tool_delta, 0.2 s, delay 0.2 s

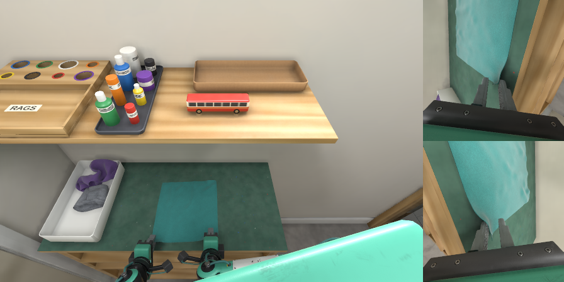R -2 824 252, 0 64 77, 1 -77 64, 20. L -222 824 227, 0 65 76, -2 76 -65, 20. Base. Camera 1690, 0 75 66, 100 0 0

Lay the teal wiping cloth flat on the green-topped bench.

R499500486501500500500 L501500487499500500500
